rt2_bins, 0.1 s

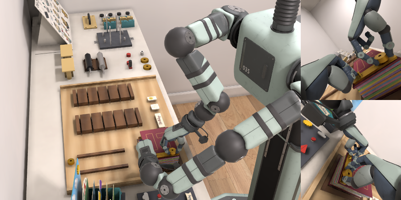R 366 -72 84, 0 0 -100, 86 -52 0, 16, tips 12 25 104, 20 53 105, 5 55 105, -8 36 47. L 436 -111 75, -34 -50 -80, 7 83 -55, 0, tips 18 -37 68, 15 -36 102, 5 -36 63, -8 -34 56. Base. Camera 905 812 1087, -36 -71 -60, -89 45 1

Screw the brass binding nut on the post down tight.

0 128 128 128 127 127 85 249 128 126 128 128 130 129 128 128 128 128 128 128 128 128 128 128 128 128 255 128 128 128 128 128 128 128 128 128 128 128 128 128 128 128
